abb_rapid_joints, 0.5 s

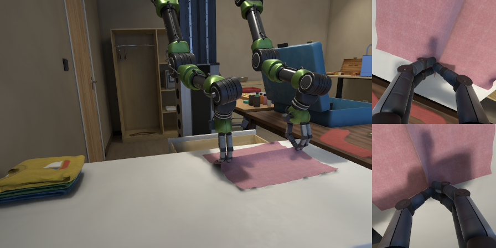R joints -5 21 62 12 -112 20, 549 -165 840, 14 -2 -99, 96 -24 14, 0, tips 0 -6 145, 12 4 146, -12 0 145. L joints -7 24 58 13 -111 20, 559 136 841, 14 -2 -99, -97 -21 -14, 0, tips 0 6 145, 12 -4 146, -12 -5 146. Torso joints 748. Base. Camera 1226 -517 1149, -92 30 -24, 32 95 -4
T_ROB_R: MoveAbsJ [-4.9,21.0,61.6,11.6,-112.3,20.1], vmax, fine, tool0;
T_ROB_R: g_MoveTo 0.0;
T_ROB_R: Set_thumb [0.0,-5.7,144.6];
T_ROB_R: Set_index [11.5,3.8,146.3];
T_ROB_R: Set_middle [-11.5,0.1,144.9];
T_ROB_L: MoveAbsJ [-7.4,23.5,57.8,13.0,-110.8,19.8], vmax, fine, tool0;
T_ROB_L: g_MoveTo 0.0;
T_ROB_L: Set_thumb [0.0,5.6,144.7];
T_ROB_L: Set_index [11.5,-4.2,146.2];
T_ROB_L: Set_middle [-11.5,-4.9,146.0];
Set_torso [748.3];
Set_base [0.0,0.0,0.0];

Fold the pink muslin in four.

T_ROB_R: MoveAbsJ [-5.3,8.6,87.5,12.3,-107.8,25.1], vmax, fine, tool0;
T_ROB_R: Set_thumb [0.0,17.1,130.8];
T_ROB_R: Set_index [11.5,-15.6,135.8];
T_ROB_R: Set_middle [-11.5,-15.0,136.3];
T_ROB_L: MoveAbsJ [-7.0,11.2,84.0,14.7,-107.3,22.9], vmax, fine, tool0;
T_ROB_L: Set_thumb [0.0,-17.9,130.7];
T_ROB_L: Set_index [11.5,14.0,136.8];
T_ROB_L: Set_middle [-11.5,13.0,136.6];
Set_base [-0.2,-0.1,0.0];
